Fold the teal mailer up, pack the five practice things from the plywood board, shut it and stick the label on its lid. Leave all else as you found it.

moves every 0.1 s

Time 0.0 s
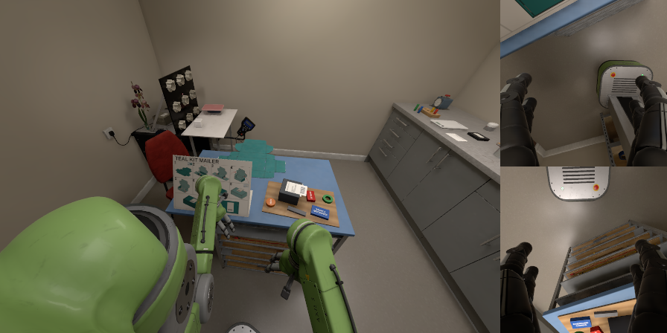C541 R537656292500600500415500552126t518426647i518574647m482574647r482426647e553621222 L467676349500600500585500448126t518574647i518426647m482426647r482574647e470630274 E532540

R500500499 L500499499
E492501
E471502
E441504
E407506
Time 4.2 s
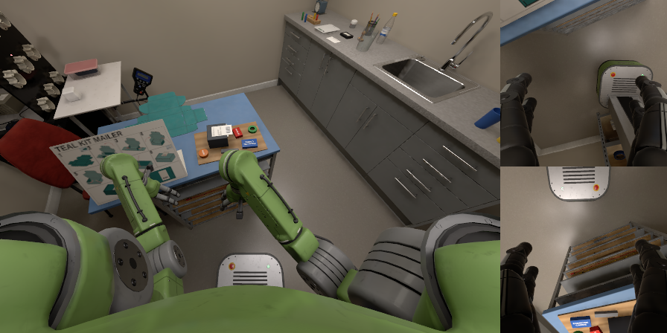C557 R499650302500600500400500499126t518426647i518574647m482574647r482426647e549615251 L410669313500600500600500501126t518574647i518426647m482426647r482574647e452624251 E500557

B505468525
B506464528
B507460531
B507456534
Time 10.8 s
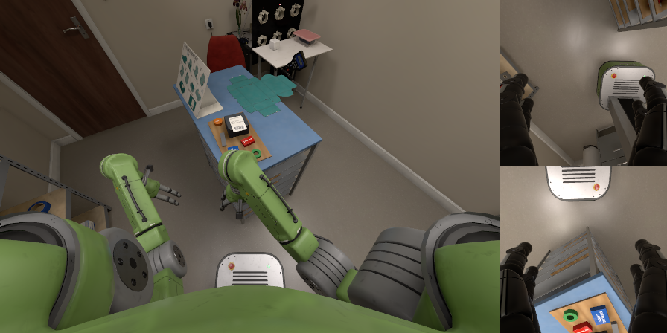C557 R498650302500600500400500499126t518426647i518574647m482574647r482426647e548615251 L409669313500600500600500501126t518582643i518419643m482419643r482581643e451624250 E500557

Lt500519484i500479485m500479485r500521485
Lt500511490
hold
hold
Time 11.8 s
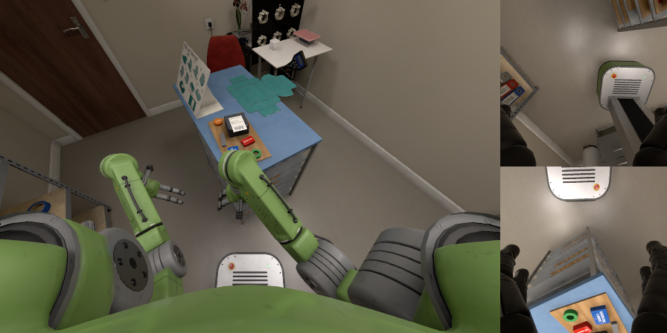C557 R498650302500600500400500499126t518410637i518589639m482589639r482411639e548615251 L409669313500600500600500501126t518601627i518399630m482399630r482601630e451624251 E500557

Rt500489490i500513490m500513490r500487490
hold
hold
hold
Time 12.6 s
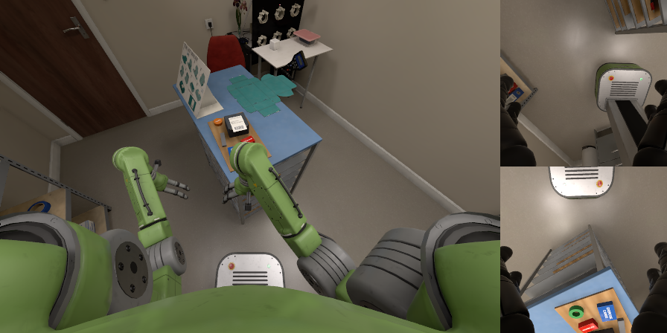C557 R504650308500600499400500499126t518410636i518590637m482590637r482410637e549615251 L415669319500600499600500501126t518590636i518411637m482411637r482589637e451623253 E500557

Rt500511508i500491506m500491506r500509506 L502499500t500489508i500512508m500512508r500488508
Rt500509507i500488508m500488508r500512508 Lt500490508i500512508m500512508r500488508
Rt500509506i500489507m500489507r500511507 Lt500489507i500513506m500513506r500487506
Rt500509505i500488506m500488506r500512506 Lt500490505i500512504m500512504r500488504
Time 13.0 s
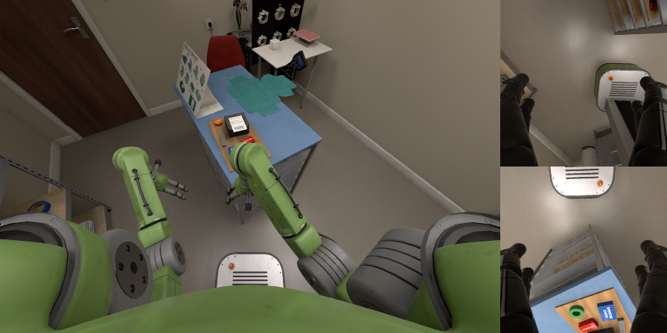C557 R504650308500600500400500499126t518422644i518578645m482578645r482422645e549615252 L415669319500600500600500501126t518577646i518425646m482425646r482575646e451623253 E500557

Rt500509503i500488503m500488503r500512503 Lt500489502i500512502m500512502r500488502
R501499499t500508501i500489501m500489501r500511501 L501499499t500492500i500511500m500511500r500489500
Rt500506500i500488500m500488500r500512500 Lt500494500i500511500m500511500r500489500
Rt500504500i500489500m500489500r500511500 Lt500496500i500511500m500511500r500489500
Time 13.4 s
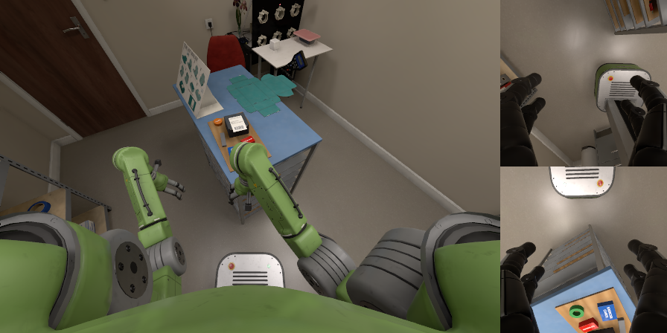C557 R504650308500600500400500499115t518432646i518563647m482563647r482437647e549615251 L415669319500600500600500501111t518566647i518440647m482440647r482560647e451623253 E500557

Rt500506500i500488500m500488500r500512500 Lt500492500i500512500m500512500r500488500
Rt500510500i500488500m500488500r500512500 Lt500491500i500512500m500512500r500488500
Rt500510500i500489500m500489500r500512500 Lt500490500i500511500m500511500r500489500
R501500500t500510500i500488500m500488500r500512500 Lt500491500i500512500m500512500r500488500
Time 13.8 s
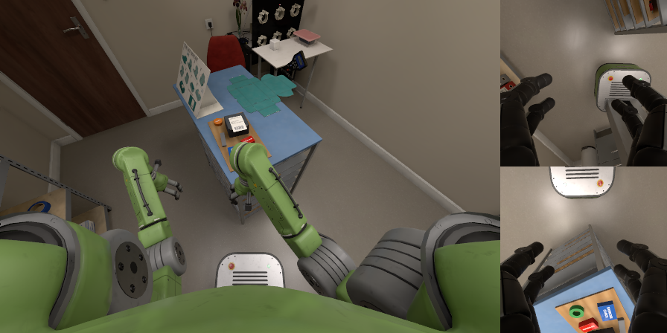C557 R504650308500600500400500499090t518443647i518549647m482549647r482452647e549615251 L415669319500600500600500501086t518556647i518453647m482453647r482547647e451623253 E500557

R503501501501499499500t500509500i500488500m500488500r500512500 Lt500491500i500512500m500512500r500488500
R505502503502498498500t500509500i500488500m500488500r500512500 Lt500491500i500512500m500512500r500488500
R508503505503496497500t500509500i500488500m500488500r500512500 Lt500490500i500512500m500512500r500488500
R511504508504494496500t500510500i500488500m500488500r500512500 Lt500490500i500512500m500512500r500488500
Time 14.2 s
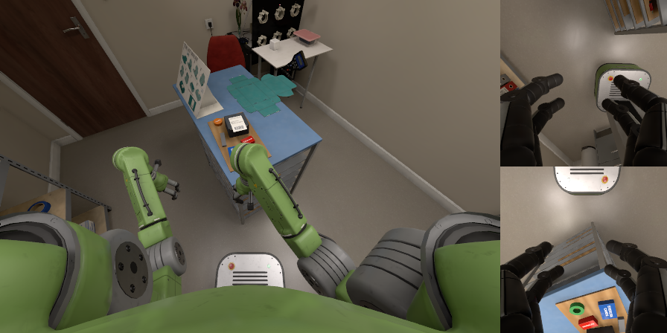C557 R507651310503600503400503495065t518454647i518535647m482535647r482466647e549615251 L415669319500600500600500501060t518544647i518468647m482468647r482532647e451623253 E500557

R514505511505493495500t500510500i500488500m500488500r500512500 Lt500491500i500512500m500512500r500488500
R516506513506492493500t500511500i500488500m500488500r500512500e502502498 Lt500489500i500512500m500512500r500488500
R518506516507491492500t500512500i500489500m500489500r500511500e502501497 Lt500488500i500506500m500506500r500494500
R520507518508489491500t500512500i500495500m500495500r500505500e503502497 Lt500487500i500506500m500506500r500494500
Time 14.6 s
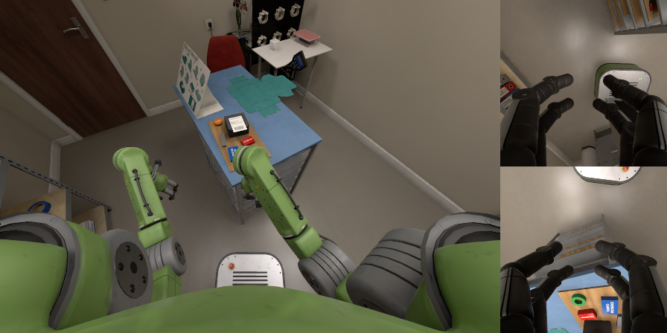C557 R513654317512599512402514484037t518468647i518521647m482521647r482479647e550616251 L415670319500600500600500501035t518530647i518479647m482479647r482521647e451623253 E500557

R522507521509487490500t500512500i500495500m500495500r500504500e503504496 Lt500487500
R523506523509485488500t500512500e503504496 Lt500494498i500511497m500511497r500489497
R524505525510484487500t500506498i500488496m500488496r500512496e503504496 Lt500498500i500501500m500501500r500499500
R524503527510483486500t500501500i500499500m500499500r500501500e504504495 Lt500497500
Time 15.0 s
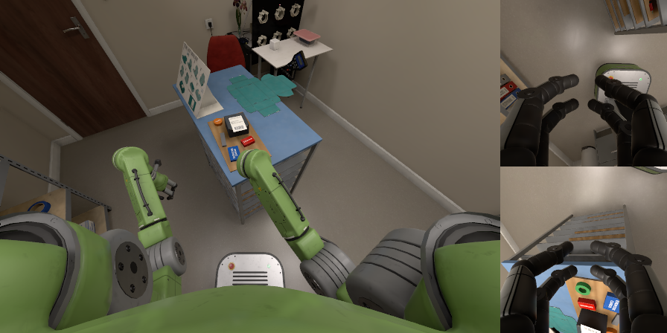C557 R523656327523593528411532466018t518480646i518514645m482514645r482486645e551617250 L415669319500600500600500501020t518522646i518485646m482485646r482515646e451623253 E500557

R523502529511481484500t500502500 Li500496501m500496501
R522500530512480483500
R520498532512478482500e505507493
R517496533512477481500e505505492
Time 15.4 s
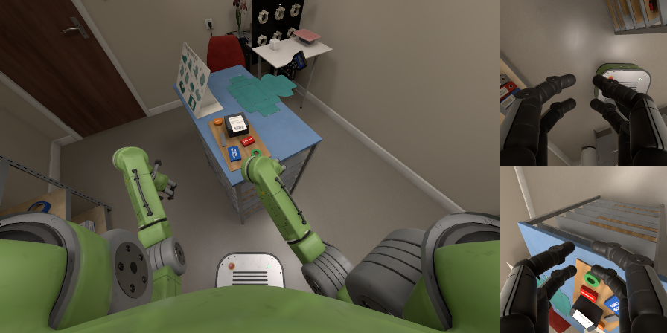C557 R531656341533581549435557450020t518482646i518517647m482517647r482482647e553620248 L415669319500600500600500501020t518518647i518482647m482482647r482518647e451623253 E500557

R514495533512476480500e506505492
R511494531512475479500
R506492530513474479500
R501490529513473478500
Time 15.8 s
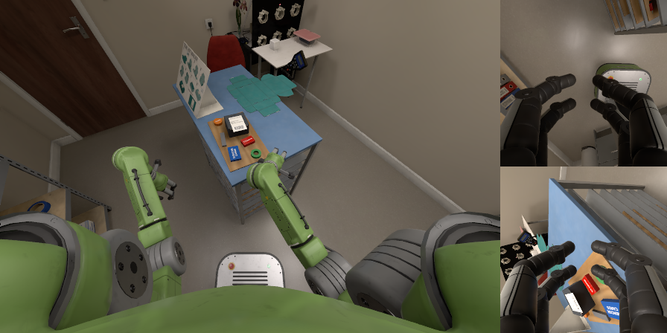C557 R535653356532561573473579445020t518482646i518518647m482518647r482482647e554622245 L415669319500600500600500501020t518518647i518482647m482482647r482518647e451623253 E500557

R496489526513472477500
R490489522513472476500e506505489
R484490518514471476500e506504488
R479492513515471475500e506504487
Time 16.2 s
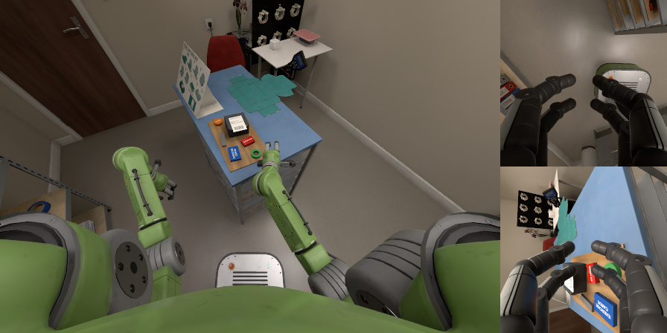C557 R529648365516538591521589459020t518482646i518518647m482518647r482482647e557625241 L415669319500600500600500501020t518518647i518482647m482482647r482518647e451623253 E500557

R477494508515471476500e506505487
R486501502513475479500e506503485
R507515497510481485500e505501482
R526531490506487492500e502498478
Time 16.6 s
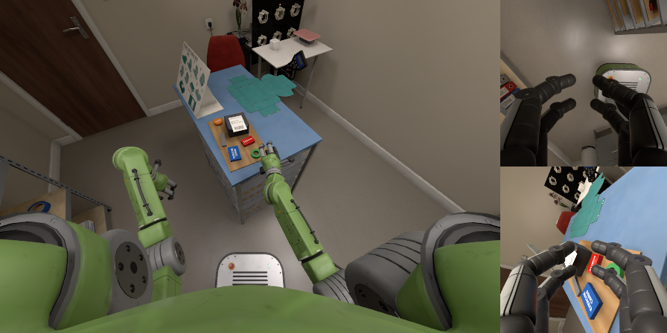C557 R527651367494521598553583485020t518482646i518518647m482518647r482482647e559626236 L415669319500600500600500501020t518518647i518482647m482482647r482518647e451623253 E500557

R532538484502489497500
R514522486504485496500
R481486497513477491500e495500498
R450457505520469485500e496503512
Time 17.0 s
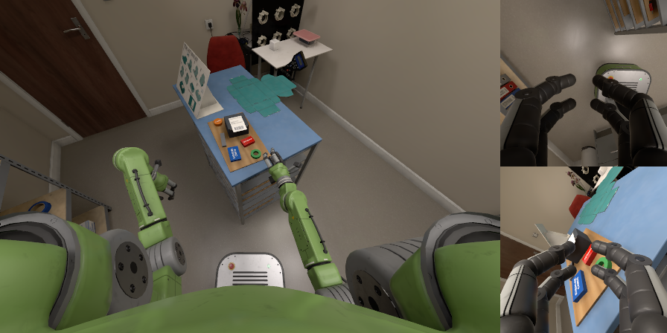C557 R526654364471512595562578509020t518482646i518518647m482518647r482482647e558625231 L415669319500600500600500501020t518518647i518482647m482482647r482518647e451623253 E500557

R436449503522465480500e496503519
R436457495521464477500e496502521
R443469487518465475500e496503521 Le500500500
R451482481515466474500e496503522 Le500498500
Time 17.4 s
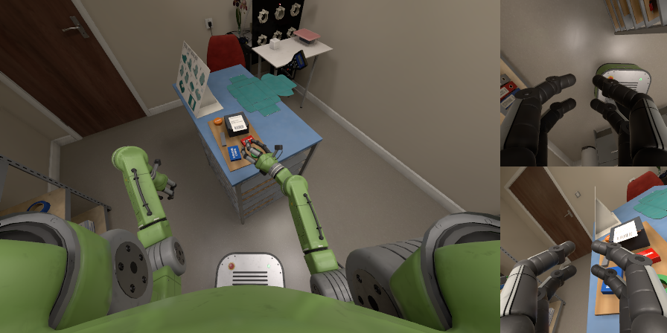C557 R501637360432505573566548558020t518482646i518518647m482518647r482482647e556625238 L415668319500600500600500501020t518518647i518482647m482482647r482518647e451622253 E500557

R461493478513468472500
R472504478511471471500
R483511479509473470500
R494517481507476469500
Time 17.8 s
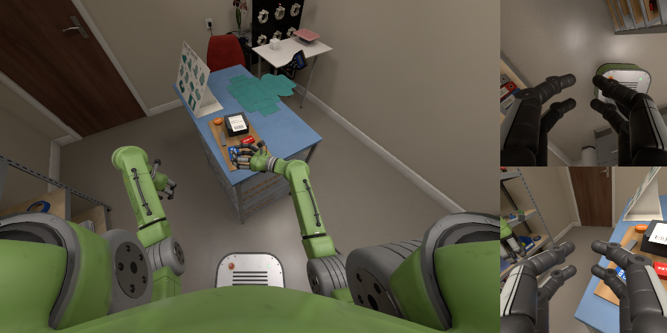C557 R490641351415528544549513586020t518482646i518518647m482518647r482482647e555623246 L415668319500600500600500501020t518518647i518482647m482482647r482518647e451622253 E500557

R505521485505479469500
R515521489504482468500
R523521492502484468500
R530518494501487469500
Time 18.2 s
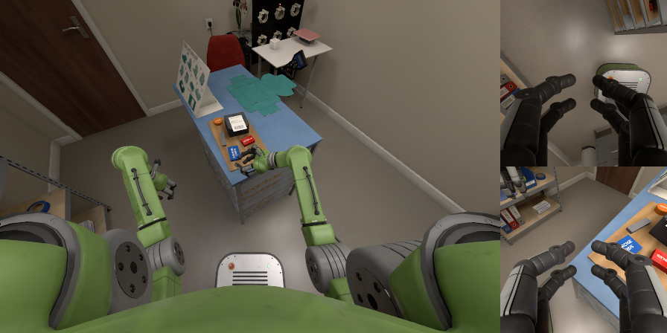C557 R497651346426562527527491596020t518482646i518518647m482518647r482482647e554620252 L415668319500600500600500501020t518518647i518482647m482482647r482518647e451622253 E500557

R536515497501489470500
R539511499500491471500
R541508501500493473500
R542504501500495474500
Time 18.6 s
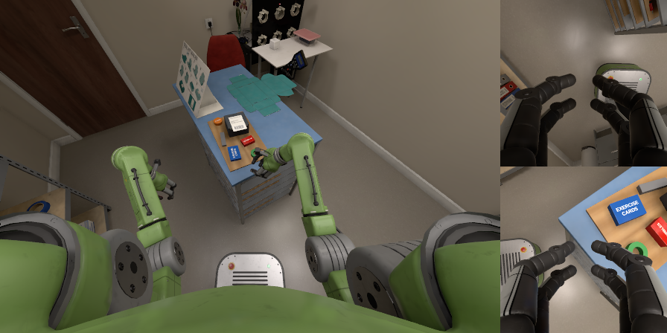C557 R514657346452585520511483598020t518482646i518518647m482518647r482482647e554616257 L415668319500600500600500501020t518518647i518482647m482482647r482518647e451622253 E500557

R541500501499497476500
R539496502499498478500
R536494502499498480500
R533493502499499482500
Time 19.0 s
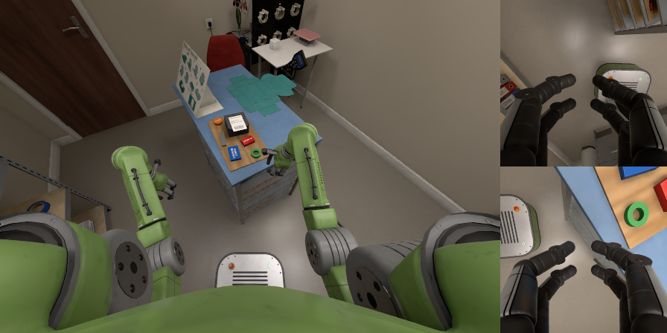C557 R531657347479596518503482598020t518482646i518518647m482518647r482482647e553613260 L415668319500600500600500501020t518518647i518482647m482482647r482518647e451622253 E500557

R529492501500499484500
R525492500500500486500
R521492500500500489500
R516493500500500492500
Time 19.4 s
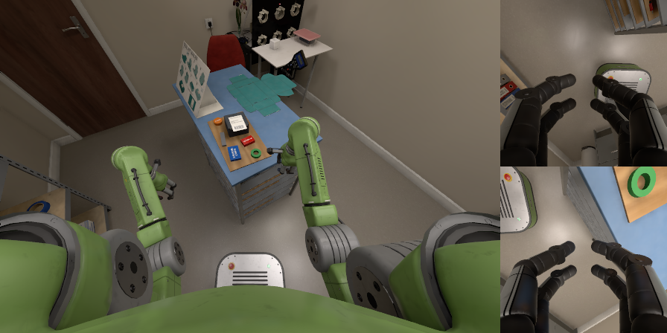C557 R541654347495598518499482598020t518482646i518518647m482518647r482482647e553611262 L415668319500600500600500501020t518518647i518482647m482482647r482518647e451622253 E500557

R511495500500500494500
R506497500
hold
R501499499
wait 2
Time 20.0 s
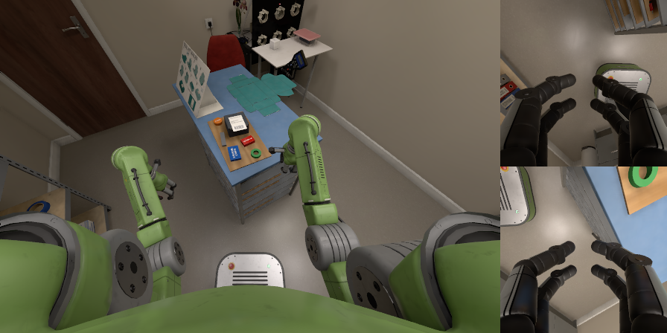C557 R544653347499598518499482598020t518482646i518518647m482518647r482482647e553611262 L415668319500600500600500501020t518518647i518482647m482482647r482518647e451622253 E500557

hold
L501499499500501500500
L501499500500505500500
L502498502501509500500
L503497504501514500500
